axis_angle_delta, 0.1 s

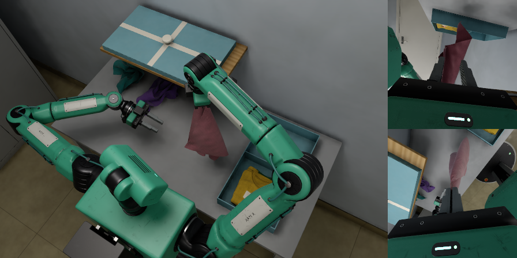R 423 -16 527, 12 15 -98, -78 -60 -18, 2. L 403 201 226, 7 -94 -32, 100 7 0, 34. Base. Camera -96 -393 1452, 39 32 -86, 52 -85 -8

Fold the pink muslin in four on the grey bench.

right position: 0.3 -0.1 0.0; rotation: 0.19 0.04 -0.98 7.4; gripper: 0.0
left position: 0.1 -0.5 -0.2; rotation: -0.83 -0.49 0.28 0.9
base: 0.0 0.0 0.0
